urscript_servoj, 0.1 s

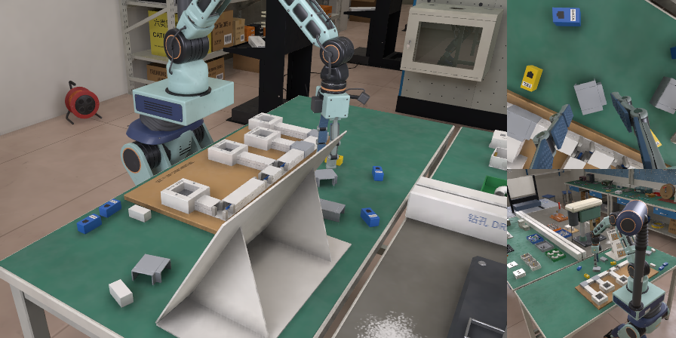R joints 11 37 6 96 -5 48 -46, 549 -59 84, -1 0 -100, 68 -73 -1, 72. Torso joints 333. Base. Camera 976 -1149 613, -46 77 -45, 85 52 2
servoj([0.1902, 0.6468, 0.1056, 1.6677, -0.0845, 0.8397, -0.7942])
rq_move(121)
set_torso([0.333])
set_base([0.000, 0.000, 0.0000])

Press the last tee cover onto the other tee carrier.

servoj([0.1878, 0.6699, 0.1027, 1.6720, -0.0876, 0.8116, -0.7902])
set_base([0.000, 0.000, -0.0001])
